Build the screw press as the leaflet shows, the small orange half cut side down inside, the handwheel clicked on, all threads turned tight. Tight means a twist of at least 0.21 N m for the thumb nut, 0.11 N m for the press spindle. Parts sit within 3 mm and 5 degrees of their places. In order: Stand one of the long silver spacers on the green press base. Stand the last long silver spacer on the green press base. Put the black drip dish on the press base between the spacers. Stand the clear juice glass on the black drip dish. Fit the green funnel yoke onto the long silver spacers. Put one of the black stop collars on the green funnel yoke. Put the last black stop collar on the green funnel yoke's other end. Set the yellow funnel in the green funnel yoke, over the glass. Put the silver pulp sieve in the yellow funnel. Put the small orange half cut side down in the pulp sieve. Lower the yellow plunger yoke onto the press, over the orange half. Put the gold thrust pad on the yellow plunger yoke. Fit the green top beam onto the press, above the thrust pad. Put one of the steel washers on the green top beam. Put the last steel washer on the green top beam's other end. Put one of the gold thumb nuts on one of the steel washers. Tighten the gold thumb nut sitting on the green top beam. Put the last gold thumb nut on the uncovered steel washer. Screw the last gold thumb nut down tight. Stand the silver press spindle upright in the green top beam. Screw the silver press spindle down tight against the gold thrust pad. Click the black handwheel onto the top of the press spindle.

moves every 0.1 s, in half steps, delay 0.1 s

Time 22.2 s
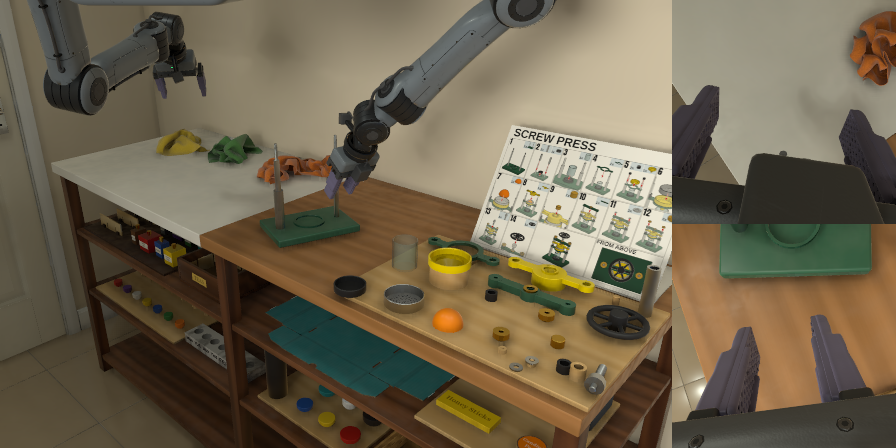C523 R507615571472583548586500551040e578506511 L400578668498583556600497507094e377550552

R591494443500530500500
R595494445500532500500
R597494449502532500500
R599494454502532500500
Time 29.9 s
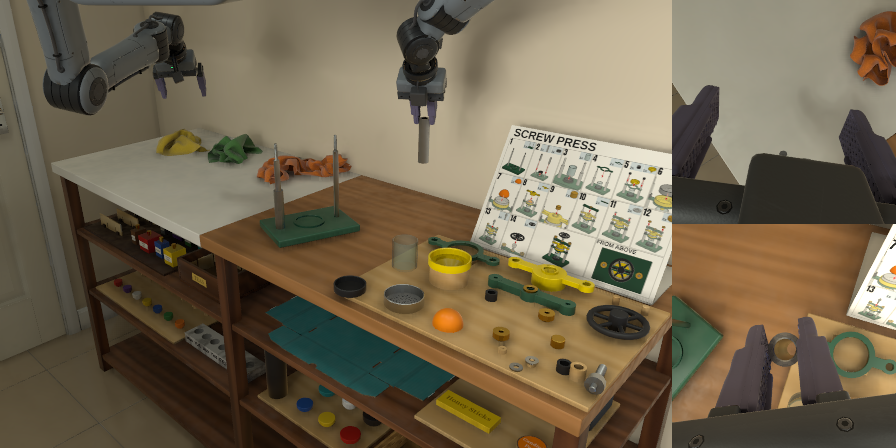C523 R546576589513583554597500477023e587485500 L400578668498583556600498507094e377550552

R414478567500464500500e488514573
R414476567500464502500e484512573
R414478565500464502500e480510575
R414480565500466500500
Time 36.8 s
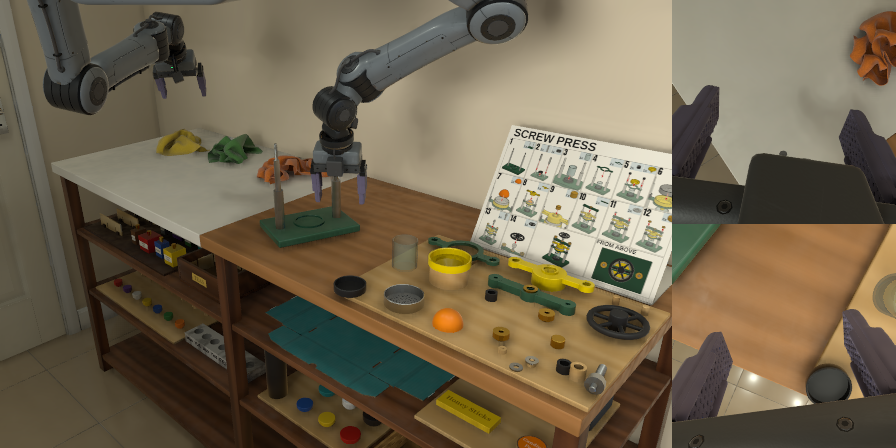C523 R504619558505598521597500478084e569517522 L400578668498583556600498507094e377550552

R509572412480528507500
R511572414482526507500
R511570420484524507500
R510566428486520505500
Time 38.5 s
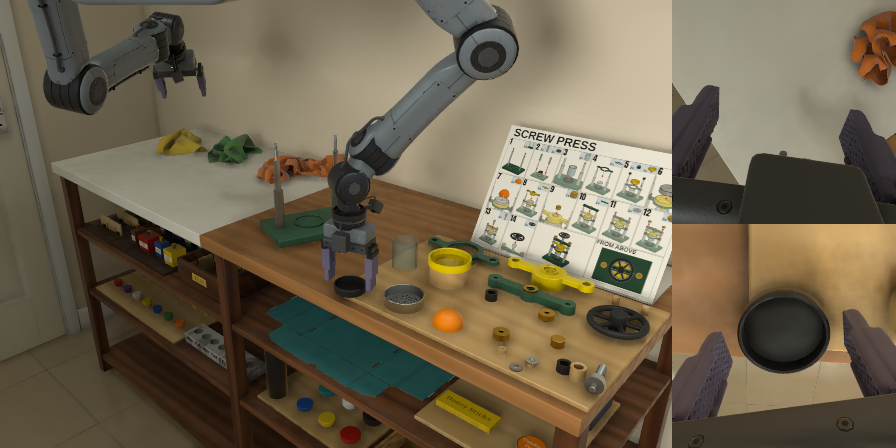C523 R507651531500600500587500451084e562528512 L400578668498583556600498507094e377550552

hold
hold
R500500502500500500460
R500500502500500500460
R500500500500500500460
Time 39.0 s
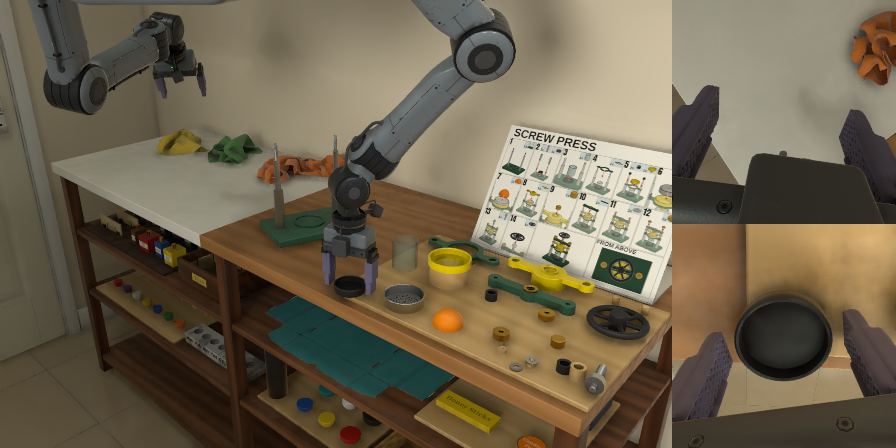C523 R508651531500600500587500451084e562529512 L400578668498583556600498507094e377550552

R500500500500500500460
R500500500500500500460
R500500500500500500490
R500500500500500500490
R500500500500500500490
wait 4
R500488500
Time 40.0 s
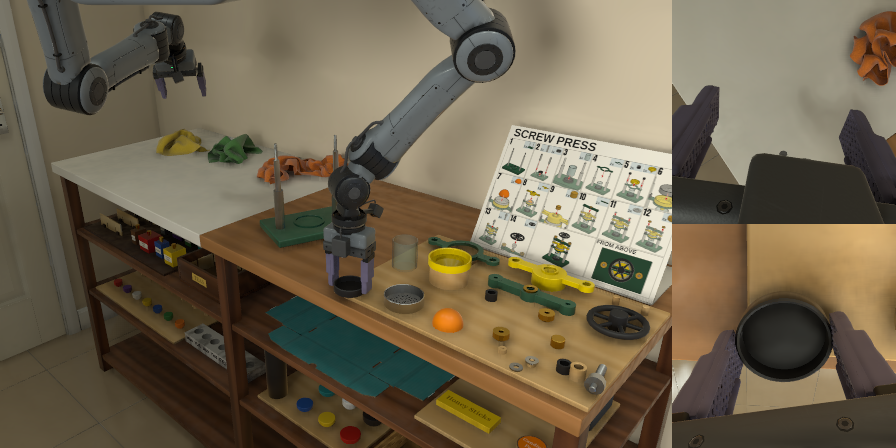C523 R508651531500600500587500451066e562529512 L400578668498583556600497507094e377550552

R498474502500502500500
R495454512500510500500e516482503
R488440527500520500500e516482507
R479436553500530500500e503492516
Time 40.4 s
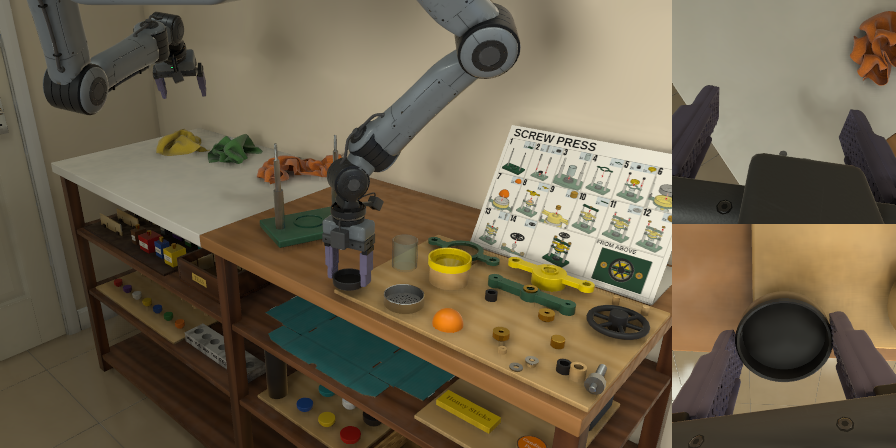C523 R507644533500600500585500447066e565525512 L400578668498583556600497507094e377550552

R472440575498534500500
R471448586498536500500
R471456588500538500500
R473464585500538500500
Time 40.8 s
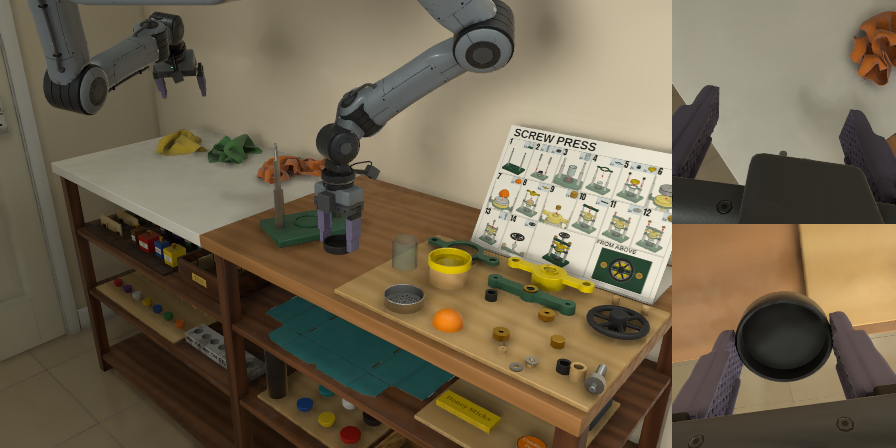C523 R501631549500600500568500426066e561527520 L400578668498583556600498507094e377550552

R477466585500538500500
R479466585500538500500
R481468585500538500500
R479472583498538500500
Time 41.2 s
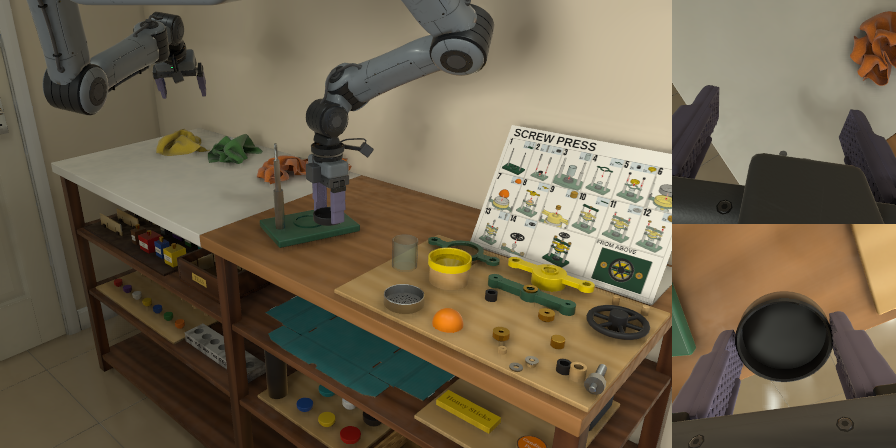C523 R496623568500600500543500410066e553529530 L400578668498583556600498507094e377550552

R481472583500538498500
R481474583500538498500
R481476585500538500500
R479480587500538500500
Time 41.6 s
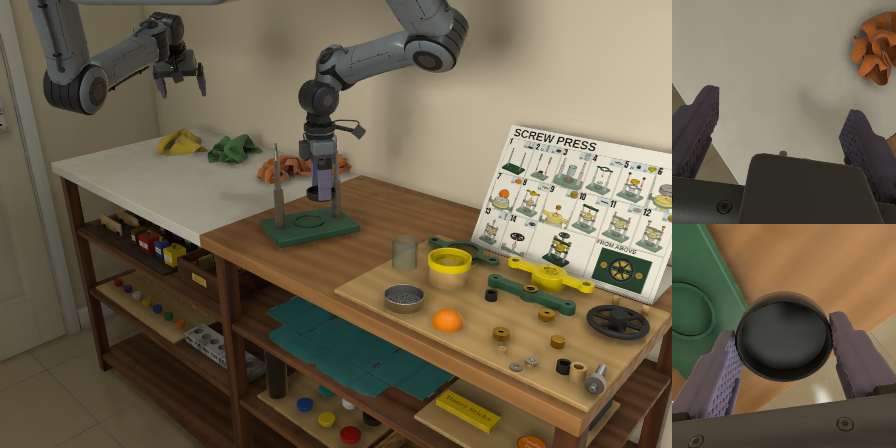C523 R492618587500600500515500401066e543528541 L400578668498583556600498507094e377550552

R477486587500538500500
R475504587502536500500
R475526581502536498500
R478556561500538498500
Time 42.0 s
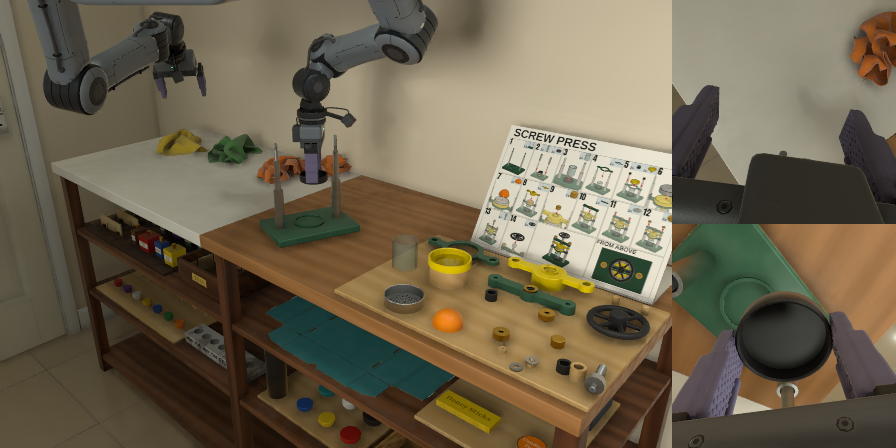C523 R487617606500600500487500401066e529526552 L400578668498583556600498507094e377550552

R482582541502538500500
R491596524502534500500
R497594514502530500500
R500574508504524500500
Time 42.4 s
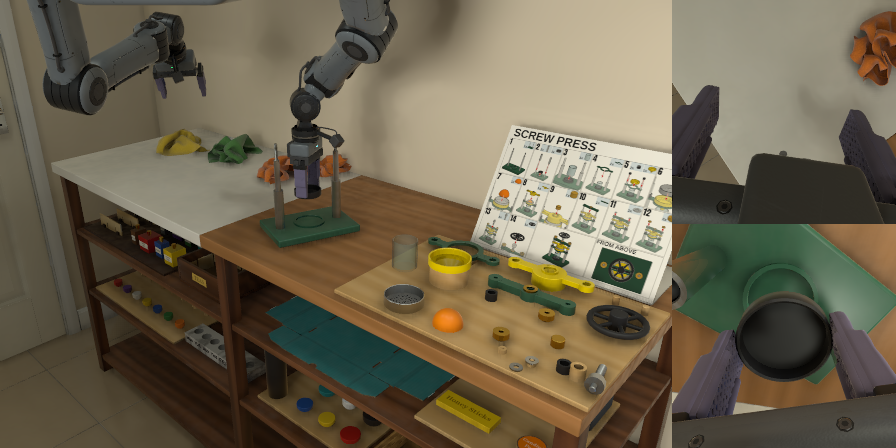C523 R483635614500600499460499408066e509527556 L400578668498583556600498507094e377550552

R500552500502514498500e438500500
R502528498500506498500e462500500
Re488500499
R504502502
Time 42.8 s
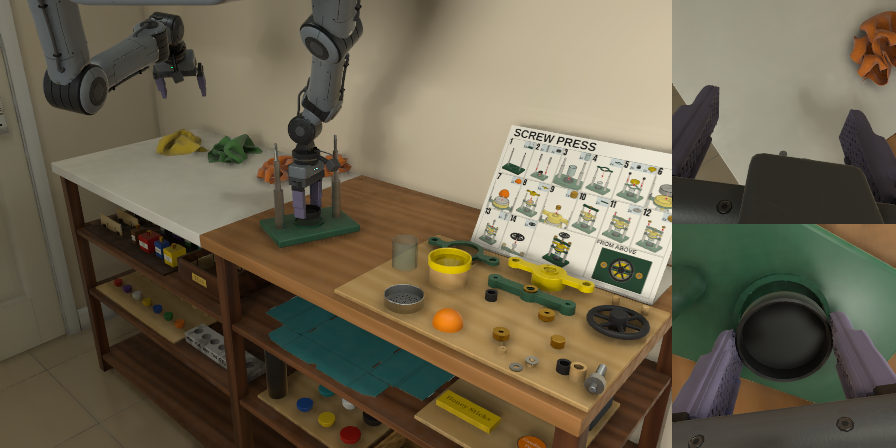C523 R483644614500600499451499413066e500527557 L400578668498583556600498507094e377550552

hold
hold
R500508504502500500500e488498501
R500518500e478498501
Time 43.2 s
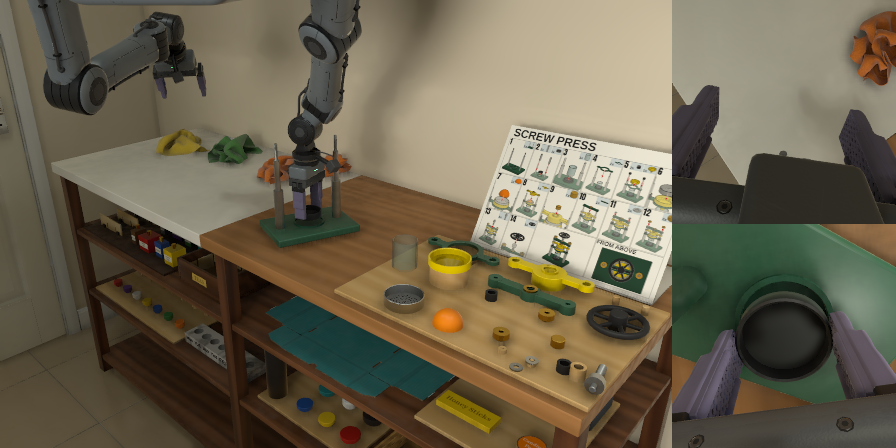C523 R483644614500600500451500413066e499527557 L400578668498583556600497507094e377550552

R496522496500500500500e484506493
R500518496e499514486
R504510498e503512490
R502504500500500500500e500506496
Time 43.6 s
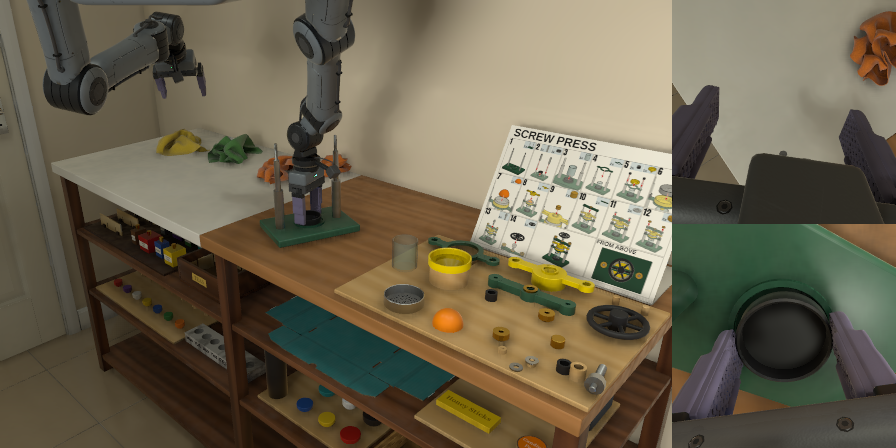C523 R483648614500600500451500413066e497528555 L400578668498583556600497507094e377550552

Re498502500
hold
R500502500500500500514
R500500500e504508494
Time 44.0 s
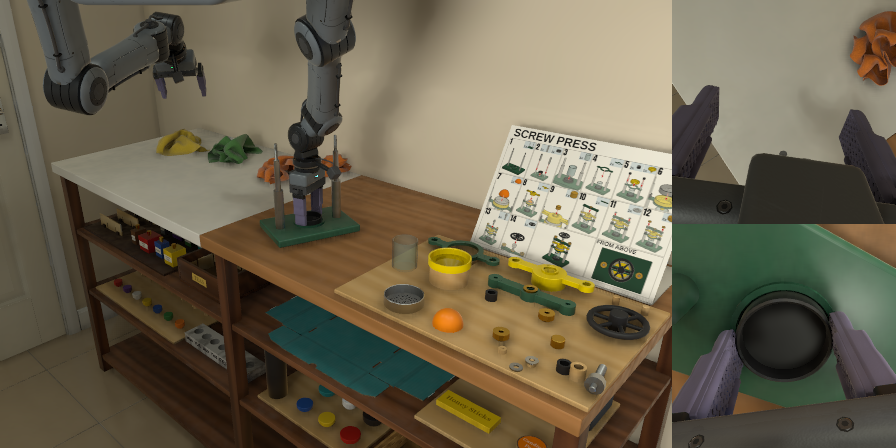C523 R483648614500600500451500413066e497528555 L400578668498583556600497507094e377550552

Re511512491
hold
hold
hold
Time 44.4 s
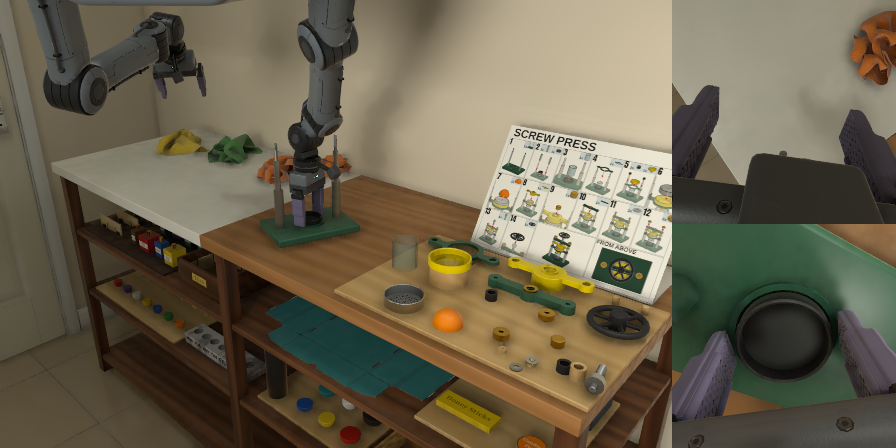C523 R483648614500600500451500413080e499530554 L400578668498583556600497507094e377550552

hold
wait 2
R500484502e529518482
R498464500e554536463
R502442496e563536456
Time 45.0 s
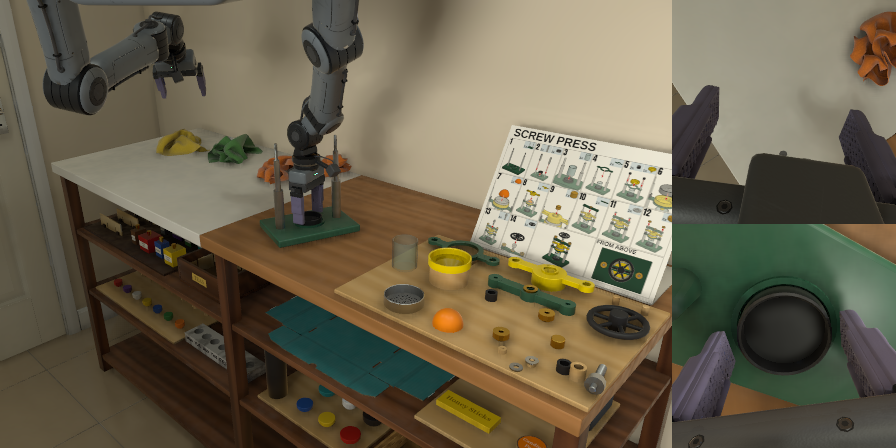C523 R483644614500600500451500413080e505534550 L400578668498583556600497507094e377550552

R498422494e554530459
R499406490
R501400482498502500500
R504402470498512500500
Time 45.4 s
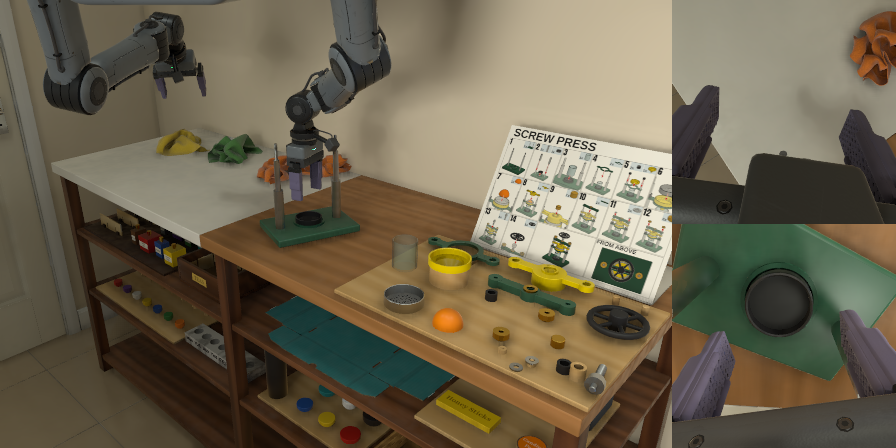C523 R483625611500600500451500413080e514540541 L400578668498583556600497507094e377550552

R502412458498524500500e463538446
R507438442498532500500e426546426
R516464431500536500492e407544409
R528486423498538500500e422536401
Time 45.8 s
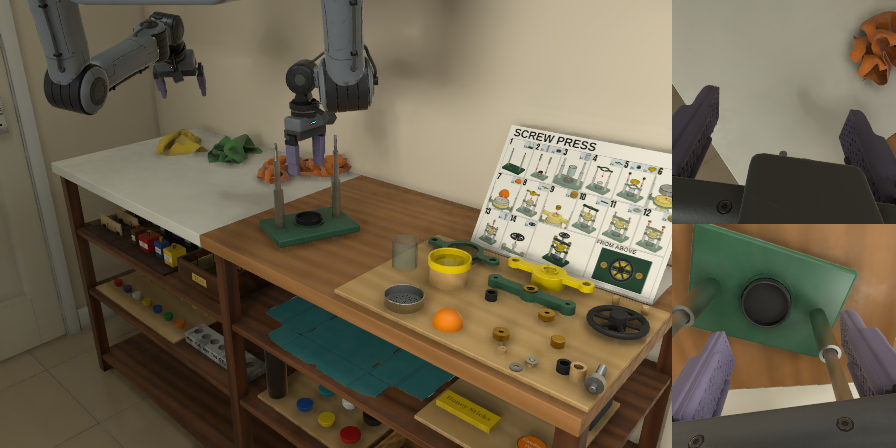C523 R485610600499600501433500426080e501549525 L400578668498583556600497507094e377550552

R536500426496538498500e451526405
R540504432498538498500e477518413
R545502440500538500500e490514421
R551500447500538500500
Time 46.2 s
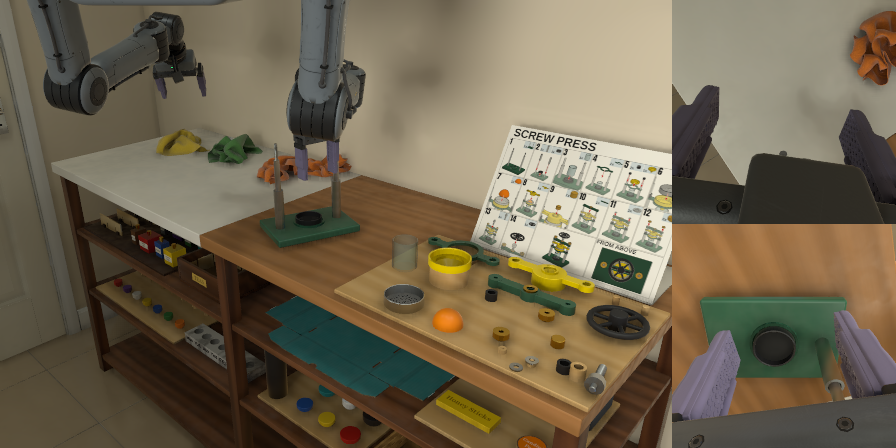C523 R494610585500600500415500448072e494554505 L400578668498583556600497507094e377550552

R553500453500538500500
R555500457500536500500
R556500459498536500500
R558502463498538498500
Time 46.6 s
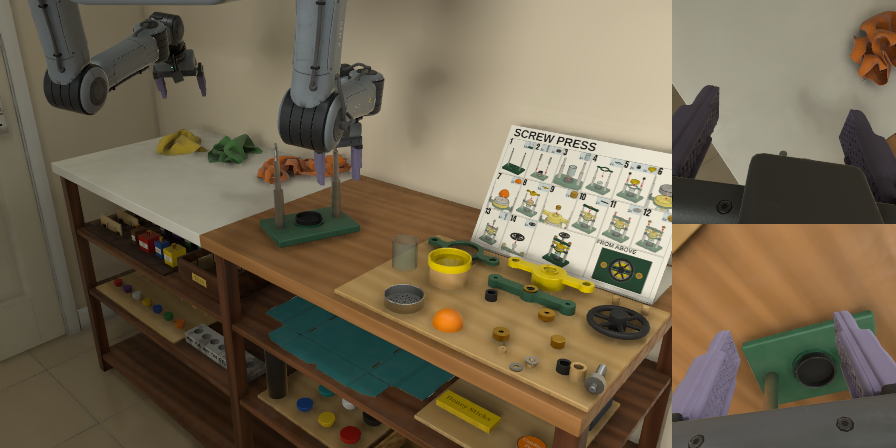C523 R506610575499600500403499474072e492554495 L400578668498583556600497507094e377550552

R560504465500538498500
R562506465500536500500
R562510465500536500500
R560520467500538500500
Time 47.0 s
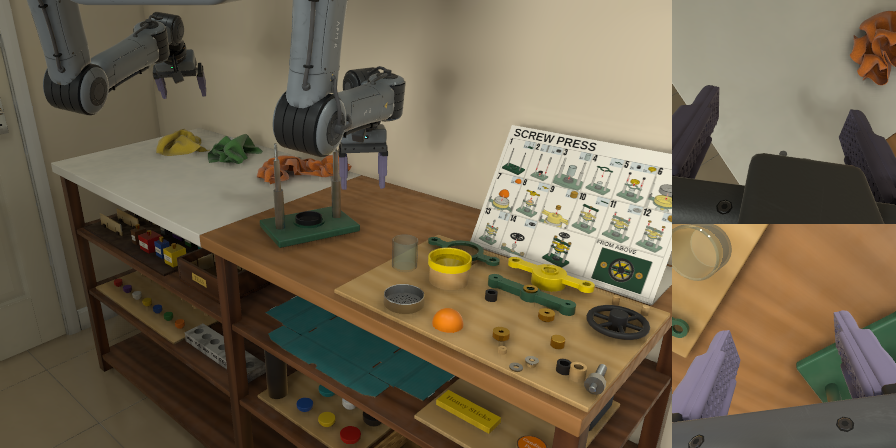C523 R519611568499600500400499502072e492554490 L400578668498583556600497507094e377550552

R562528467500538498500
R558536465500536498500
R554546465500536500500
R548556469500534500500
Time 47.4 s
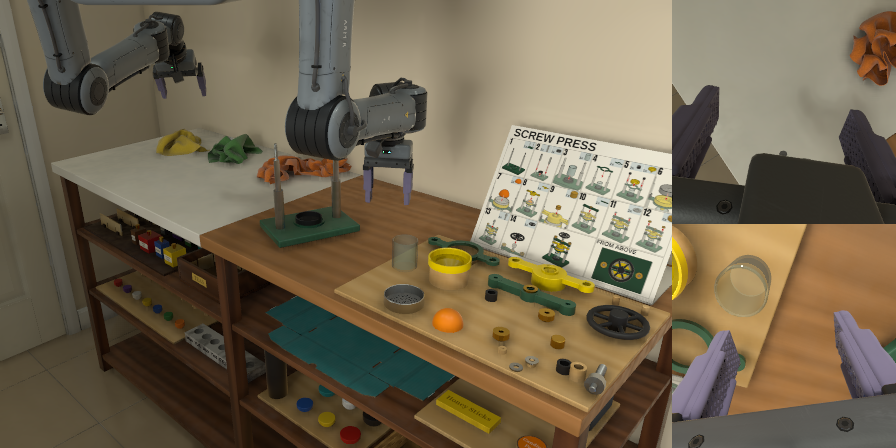C523 R532619560500600500405500531072e499554484 L400578668498583556600497507094e377550552

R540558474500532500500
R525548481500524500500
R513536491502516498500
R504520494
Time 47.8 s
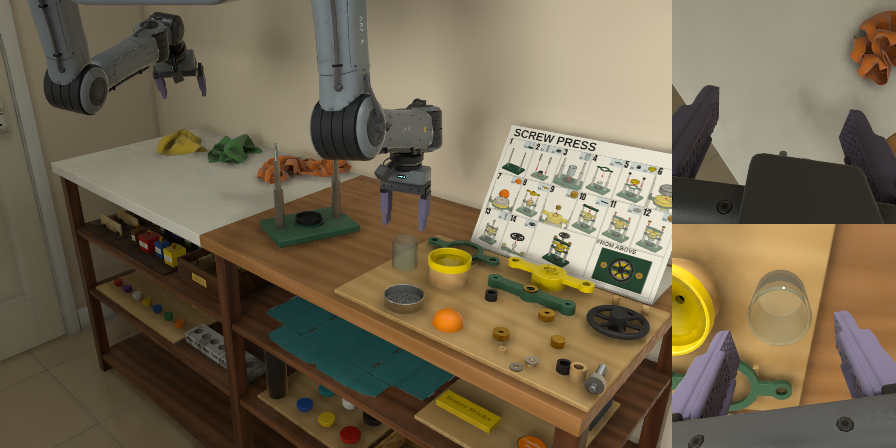C523 R538630557500600500412500548072e508553479 L400578668498583556600498507094e377550552

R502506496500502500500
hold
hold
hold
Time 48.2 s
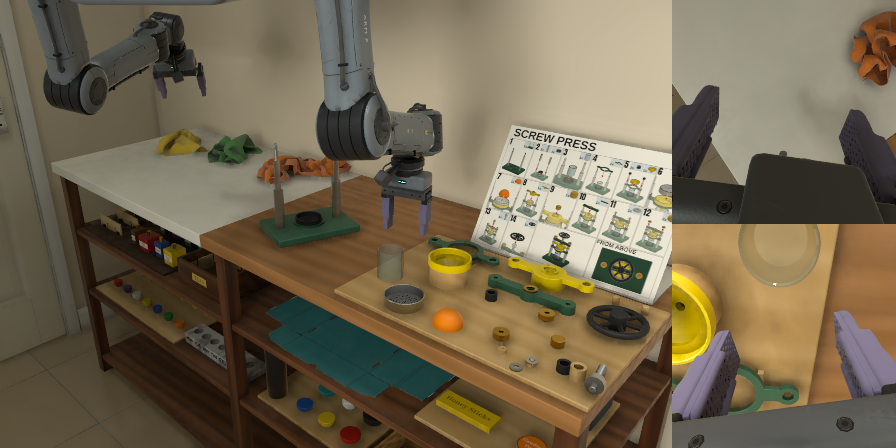C523 R538631556500600500413500549072e509553478 L400578668498583556600497507094e377550552

hold
hold
R498488498500506500500
R494474492500512500500
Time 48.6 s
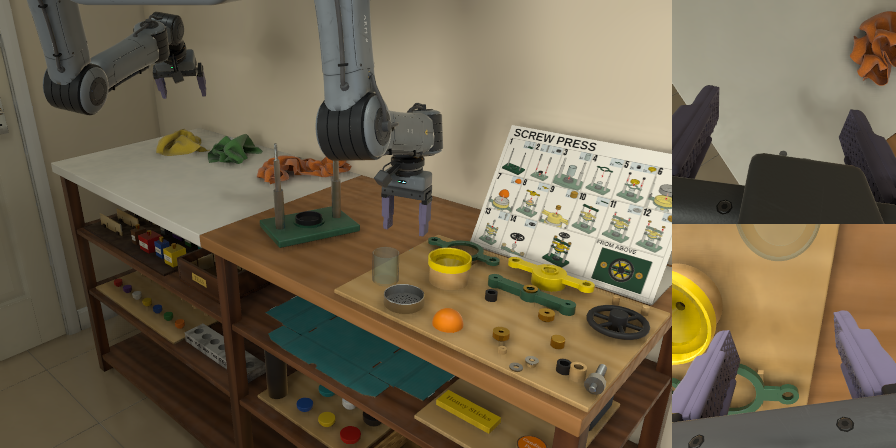C523 R538630556500600500414500551072e508553478 L400578668498583556600497507094e377550552

R483466479500522500500
R474466466500532500500
R466480456500536500500
R465498452500538500500
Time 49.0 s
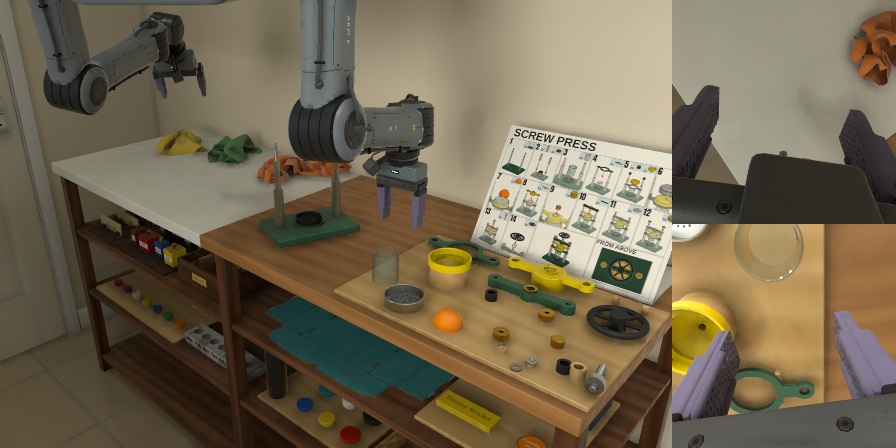C523 R533623549500600500427500568072e497552472 L400578668498583556600497507094e377550552

R467516454500536500500
R472530462500534500500e519484451
R481534477500526500500e526490467
R491530487500516500500
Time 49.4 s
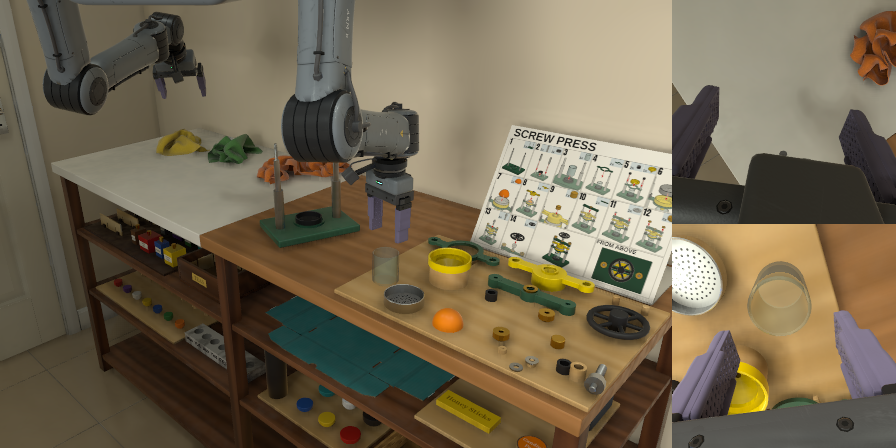C523 R527629541500600500446500584072e499548461 L400578668498583556600497507094e377550552

R494518496500508500500
hold
hold
hold
R500514502
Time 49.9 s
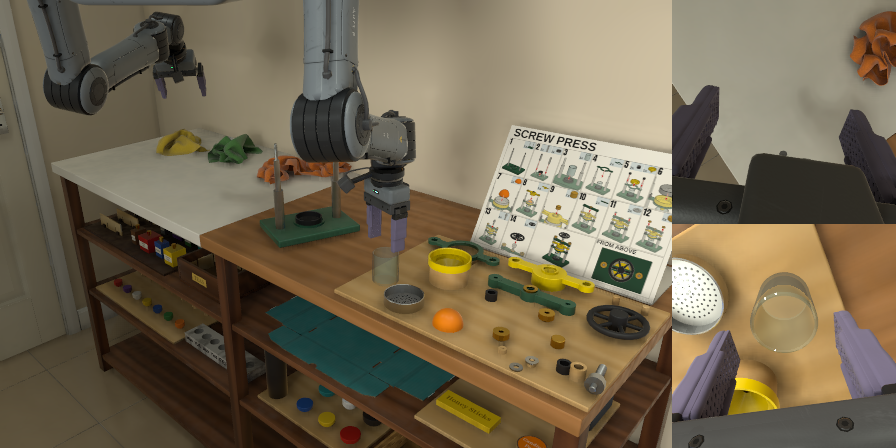C523 R527631541500600500449500586072e500548461 L400578668498583556600497507094e377550552

R502530502
R502536500
R500536500
R500534500
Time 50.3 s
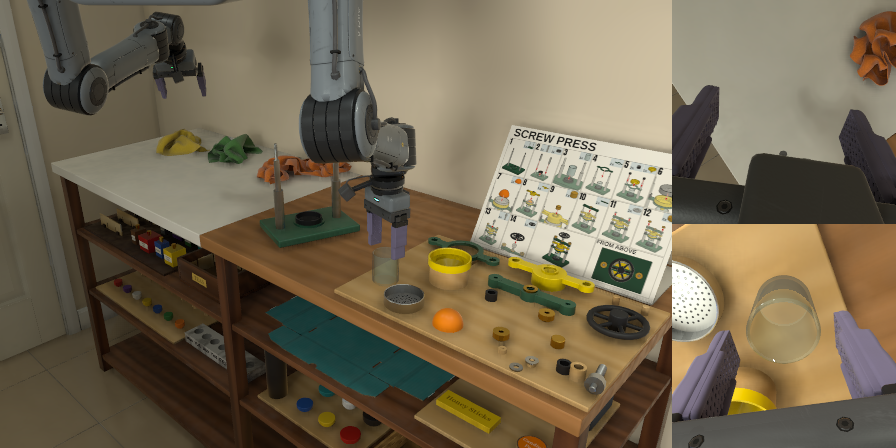C523 R527637541500600500449500586072e505548462 L400578668498583556600497507094e377550552

R500528500
R500516500
hold
hold
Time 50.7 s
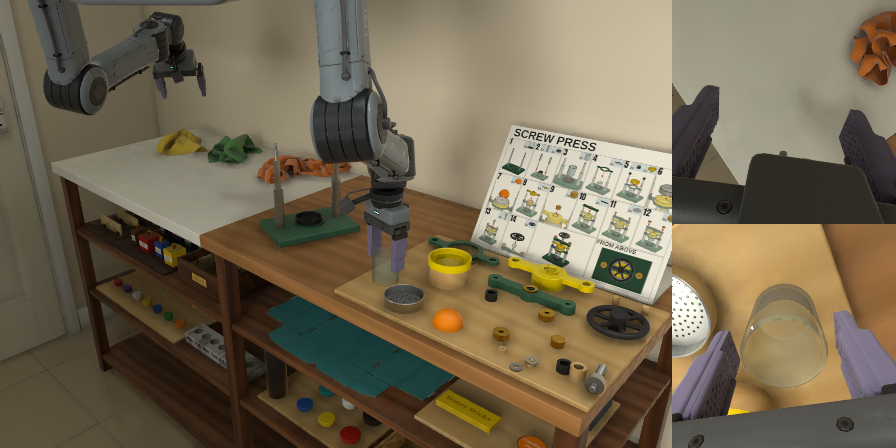C523 R527642541500600500449500586072e507549463 L400578668498583556600498507094e377550552

R500500500500500500495
hold
hold
hold
R500500500500500500495
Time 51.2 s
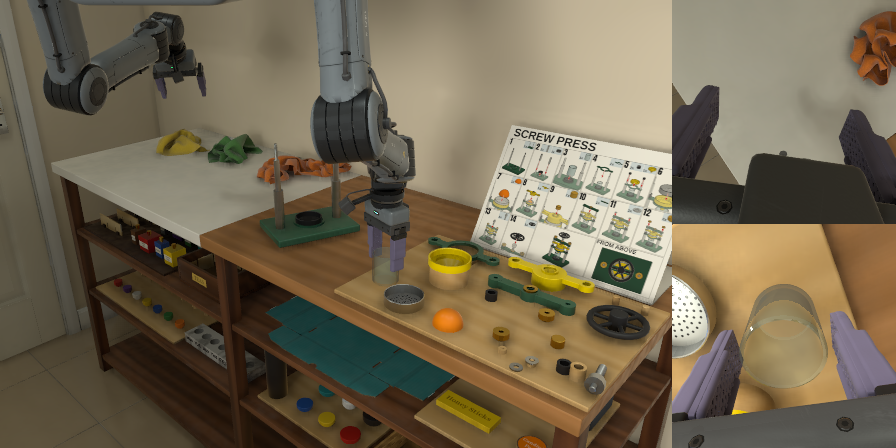C523 R527642541500600500449500586067e507549463 L400578668498583556600497507094e377550552

hold
R500500500500500500495
hold
R500500500500500500495
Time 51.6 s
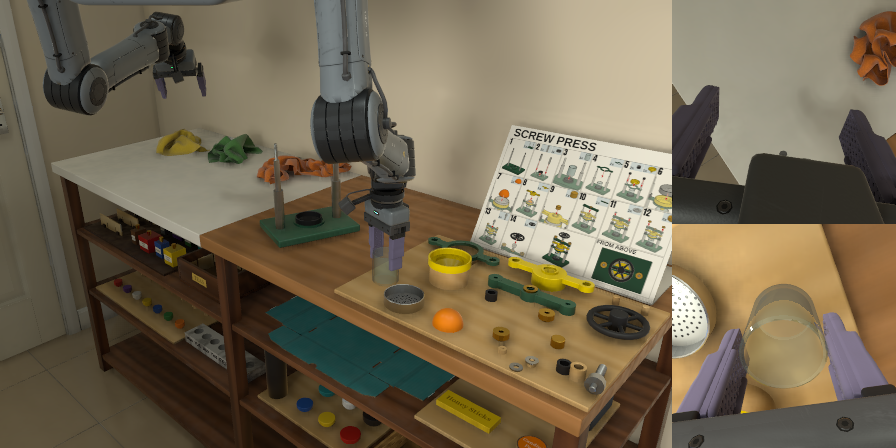C523 R527642541500600500449500586057e507549463 L400578668498583556600497507094e377550552

hold
hold
R500500500500500500495
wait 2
R498488500
R498476504
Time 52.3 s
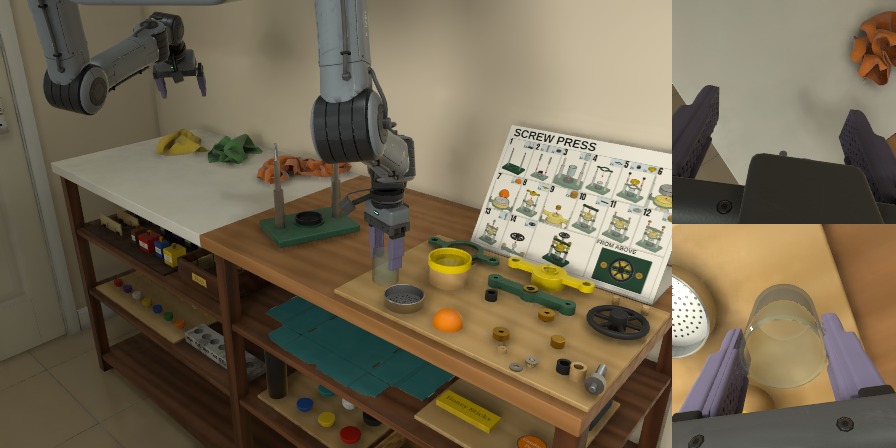C523 R527641541500600500449500586055e506549462 L400578668498583556600497507094e377550552

R487468519
R476462539
R458460564500506500500
R447460581500514500500
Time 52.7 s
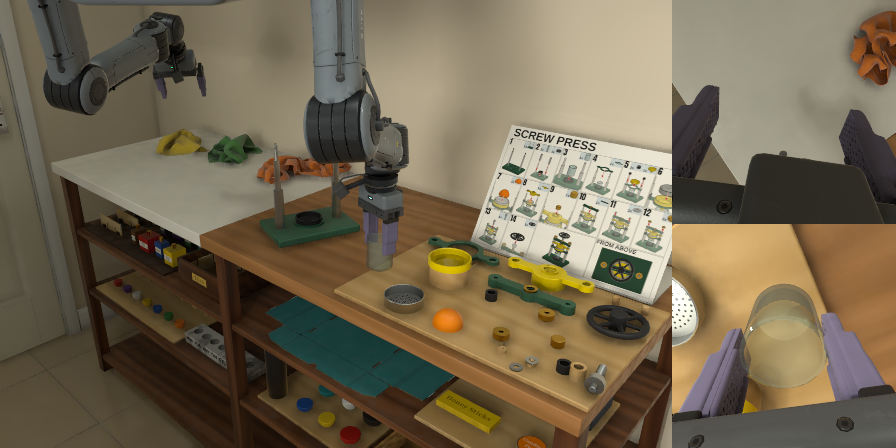C523 R521634549500600500450500587055e504550466 L400578668498583556600497507094e377550552

R443462589500520500500
R443462589500526500500
R441464589500530502500
R439466587500530502500
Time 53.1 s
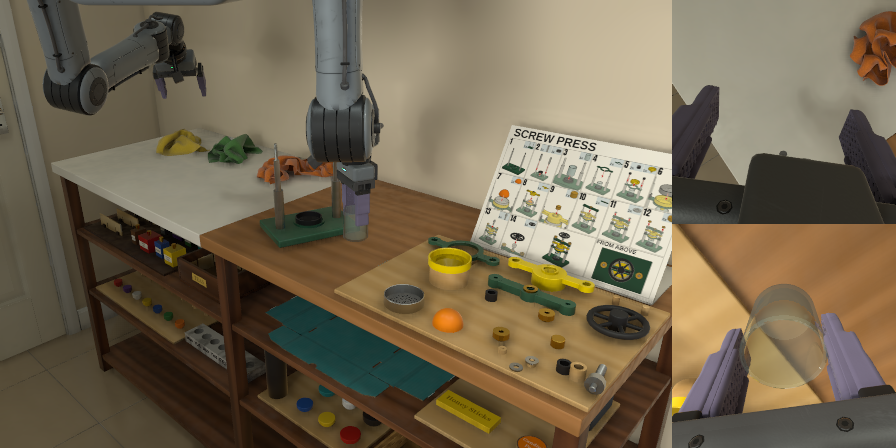C523 R508625568500600500468500595055e503554480 L400578668498583556600498507094e377550552

R439466589500532500500
R441468589500532500500
R443476591502532500500
R444486595502532500500
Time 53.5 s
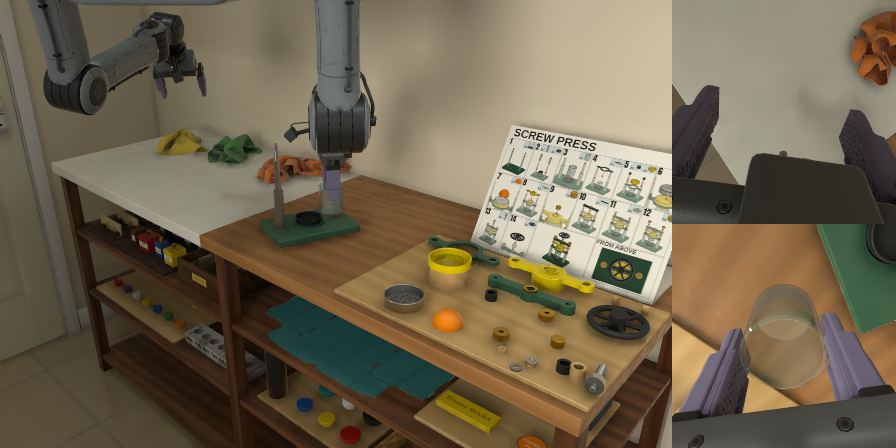C523 R495619588500600500492500600055e503555498 L400578668498583556600498507094e377550552

R450500597500532500500
R454516598500530500500
R463538586502528500500
R474556567502524500500
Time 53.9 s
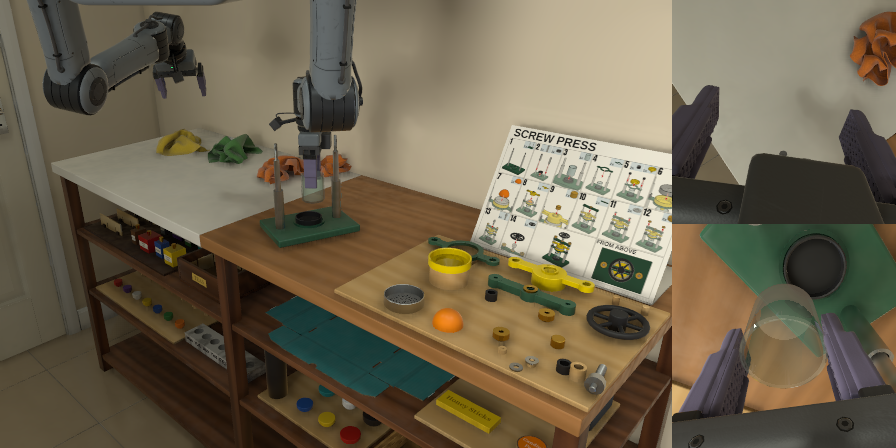C523 R485623609500600500515500599055e497550521 L400578668498583556600498507094e377550552

R486554537502516500500
R495542516502510500500e496486532
R500524502e503494512
R502508500e502500502
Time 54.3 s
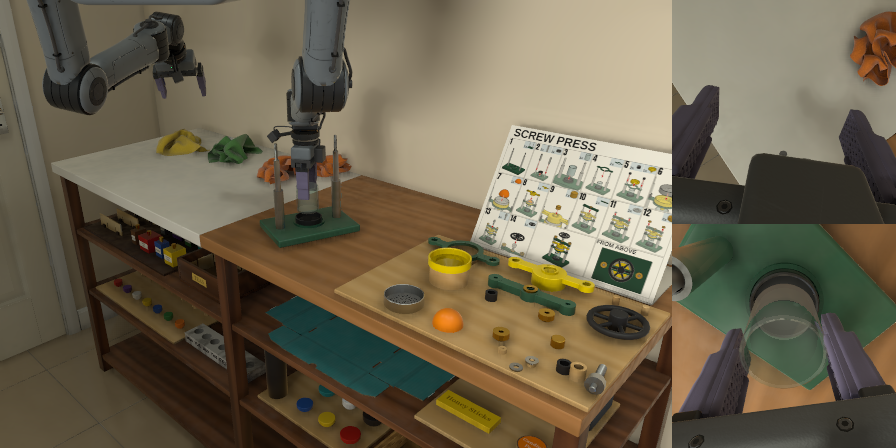C523 R483632614500600500524500597055e495546530 L400578668498583556600498507094e377550552

hold
hold
R500508498
R502518498498502500500
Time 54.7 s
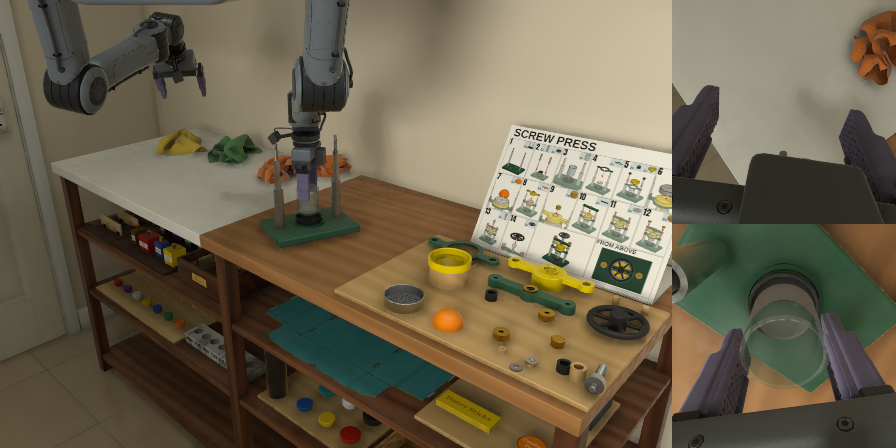C523 R483633614500600500524500597055e495546530 L400578668498583556600497507094e377550552

R500520500
R500516502
R500516500
R502514500
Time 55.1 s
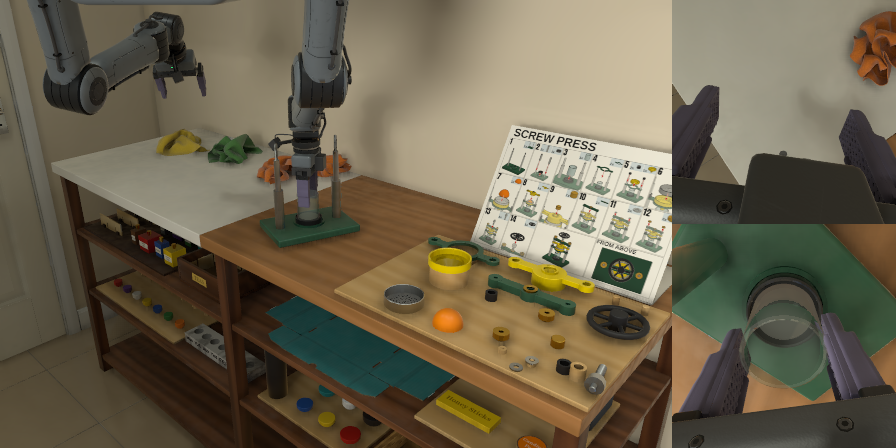C523 R483637614500600499525501597055e495545532 L400578668498583556600497507094e377550552

R500508500
hold
hold
hold
hold
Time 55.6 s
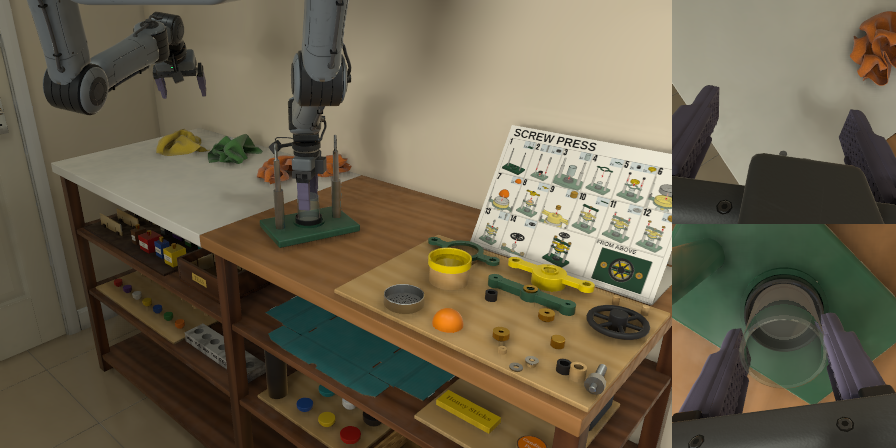C523 R483638614500600500525500597055e495545533 L400578668498583556600497507094e377550552

R500500500500500500513
hold
R500498500
hold
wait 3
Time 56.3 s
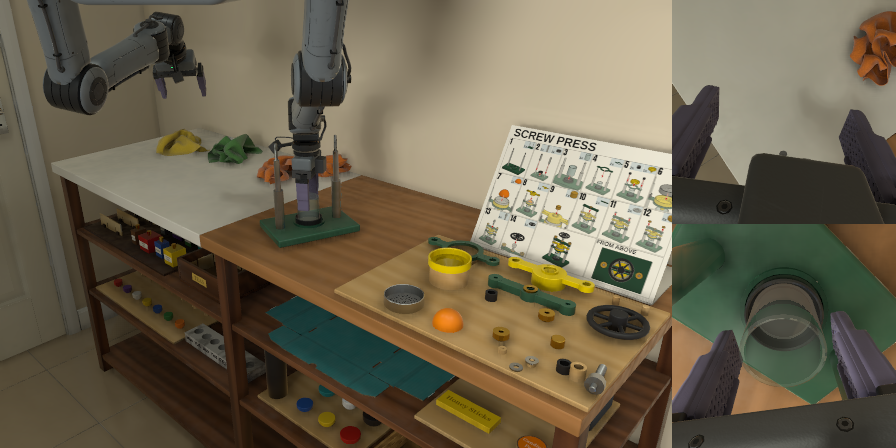C523 R483638614500600500525500597068e495545533 L400578668498583556600497507094e377550552

hold
R500484500
R500466498
R501446488
R505432474500502500500
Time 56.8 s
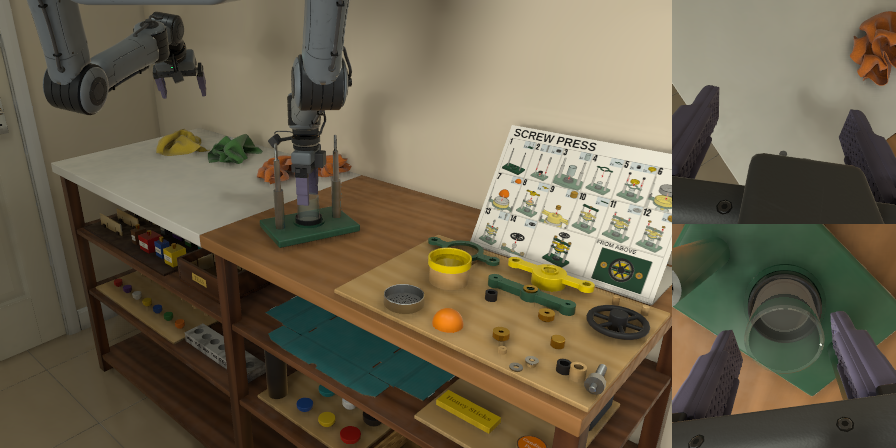C523 R483631613500600500525500597068e495547528 L400578668498583556600497507094e377550552

R519434451500504500500
R538448432498504500495
R562472425498504500500
R580492432500504500500
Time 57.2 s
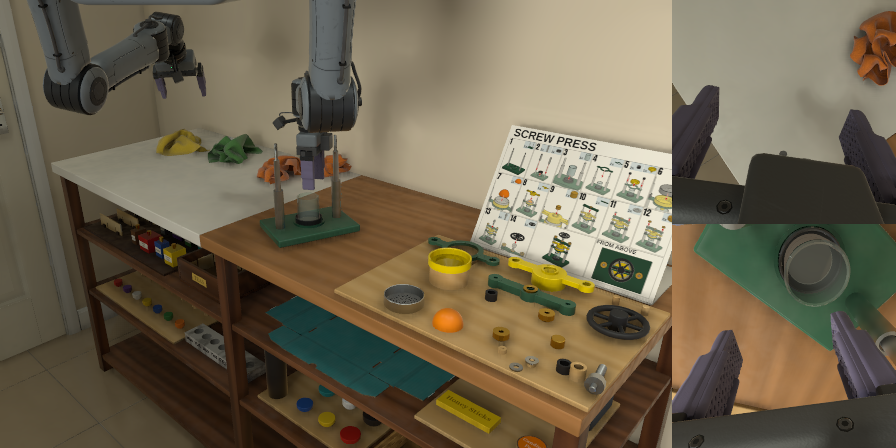C523 R491620600500600500528500596068e500553511 L400578668498583556600497507094e377550552

R590504441498506500500
R593512447498506498500
R595516453500504498495
R595520453500504500500
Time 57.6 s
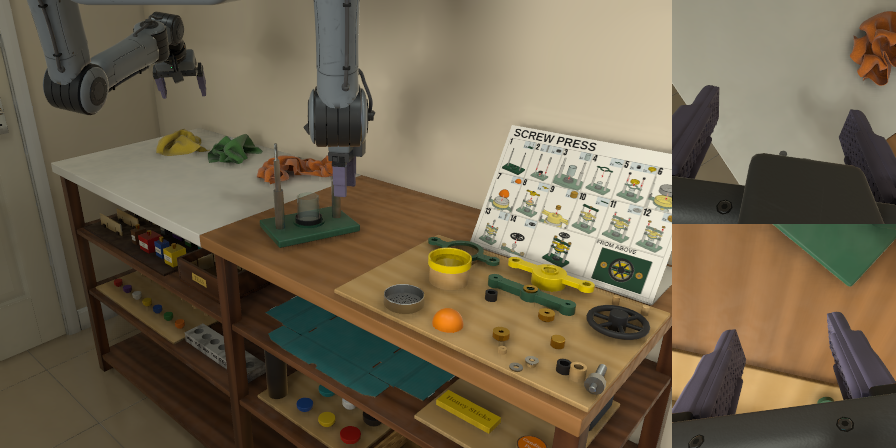C523 R512621588500600500531500595058e503555499 L400578668498583556600497507094e377550552

R595520457500506500495
R594520459500506500500
R595522457500506500495
R595524455500504498500
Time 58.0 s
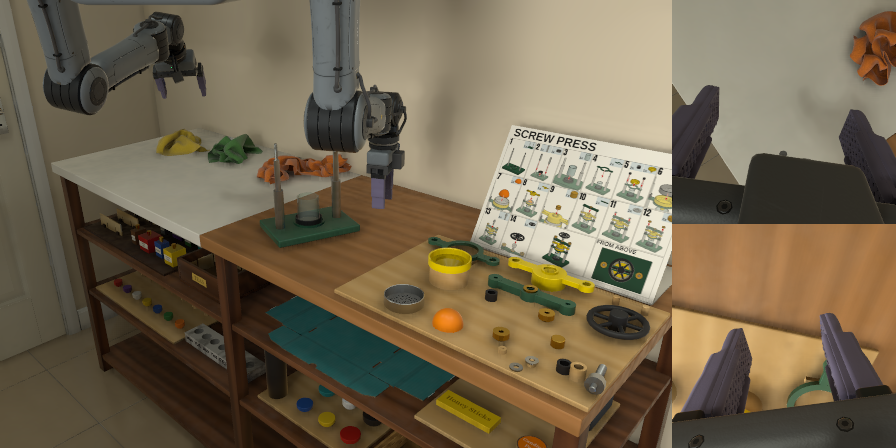C523 R533626579499600500535500594048e502555495 L400578668498583556600497507094e377550552

R595526455500504498495
R593526453500504500500e516500499
R591528453500504500495e520500501
R589530451500504498500
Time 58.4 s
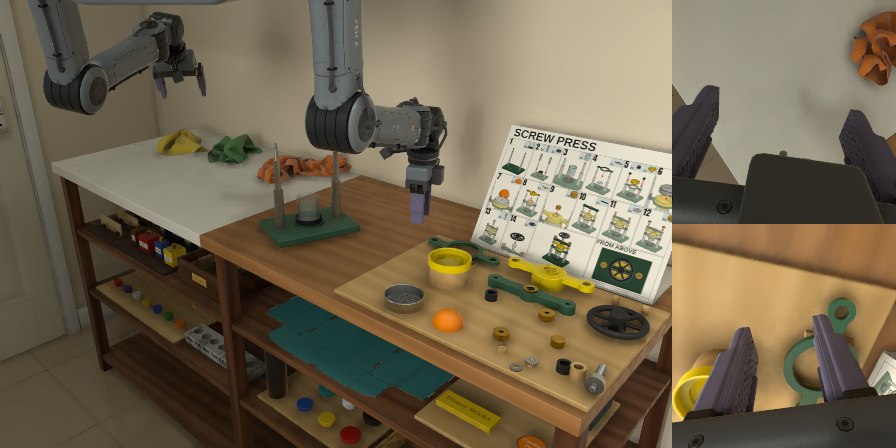C523 R553632568499600500538500593038e505555495 L400578668498583556600497507094e377550552

R579536456500504498495
R568542460500504500500
R546542475500504500500
R521534487
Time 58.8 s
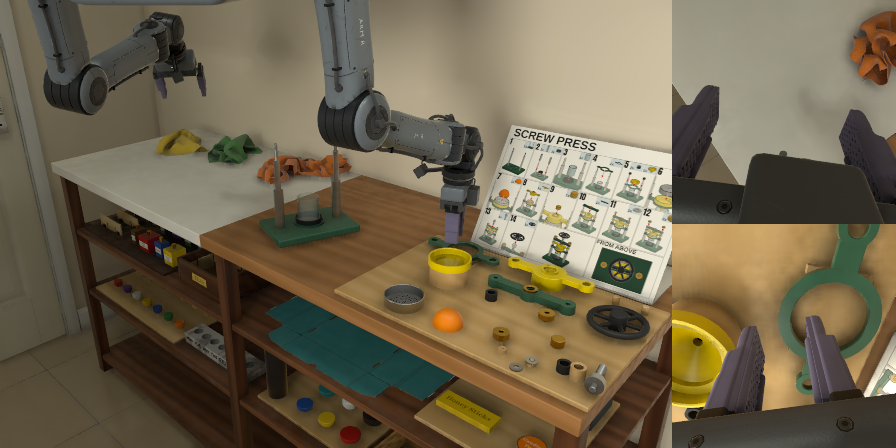C523 R568641560500600500541500591033e511554498 L400578668498583556600497507094e377550552

R504520494
hold
R502498502
hold
